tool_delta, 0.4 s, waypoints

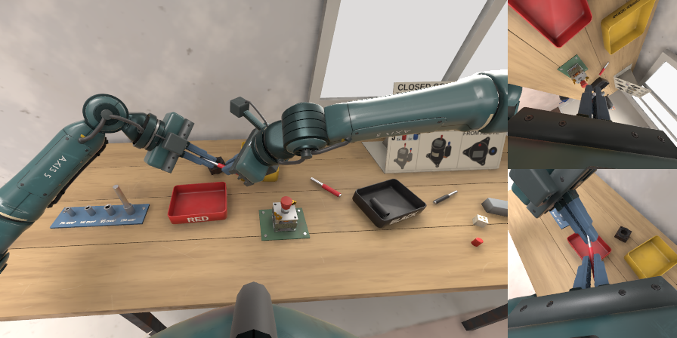R -52 312 353, -60 70 40, 38 -20 91, 8. L -102 316 377, 71 68 20, 39 -61 69, 4. Base. Head 0 42. Camera 524, 0 67 74, 100 0 0

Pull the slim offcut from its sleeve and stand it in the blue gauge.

R461499479501499500492 L536498465500501500496 B500500500
